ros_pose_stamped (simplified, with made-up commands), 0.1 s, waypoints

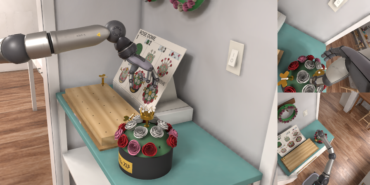R 561 -508 1108, -3 3 -100, 85 -52 -4, 57, tips 13 5 105, 20 75 105, 5 74 105, -8 34 55. Base. Camera 90 -1396 1503, 42 82 -39, 89 -45 3
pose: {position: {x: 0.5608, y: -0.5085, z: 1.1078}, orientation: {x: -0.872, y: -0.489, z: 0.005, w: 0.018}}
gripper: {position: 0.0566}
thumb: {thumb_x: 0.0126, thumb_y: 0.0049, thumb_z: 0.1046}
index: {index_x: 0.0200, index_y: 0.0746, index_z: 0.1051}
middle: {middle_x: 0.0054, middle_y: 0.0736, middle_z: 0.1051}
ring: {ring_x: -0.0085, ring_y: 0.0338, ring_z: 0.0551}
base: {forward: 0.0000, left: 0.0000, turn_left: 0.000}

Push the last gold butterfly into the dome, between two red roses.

pose: {position: {x: 0.5730, y: -0.4093, z: 1.0969}, orientation: {x: -0.846, y: -0.533, z: 0.000, w: 0.019}}
gripper: {position: 0.0431}
thumb: {thumb_x: 0.0126, thumb_y: 0.0120, thumb_z: 0.1043}
index: {index_x: 0.0200, index_y: 0.0684, index_z: 0.1051}
middle: {middle_x: 0.0054, middle_y: 0.0693, middle_z: 0.1051}
ring: {ring_x: -0.0085, ring_y: 0.0338, ring_z: 0.0552}
base: {forward: 0.0001, left: 0.0007, turn_left: -0.001}
